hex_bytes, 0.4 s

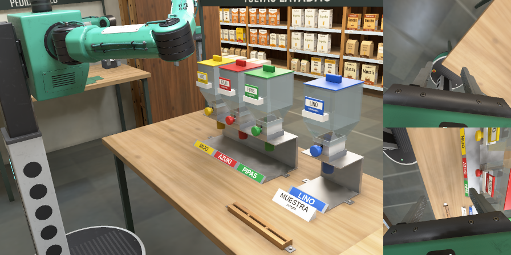R -35 262 1379, 0 100 0, 84 0 54, 90. L -438 350 1922, 0 100 1, 86 1 -50, 60. Base. Camera 710, -3 36 93, 100 8 0

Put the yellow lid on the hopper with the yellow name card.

done
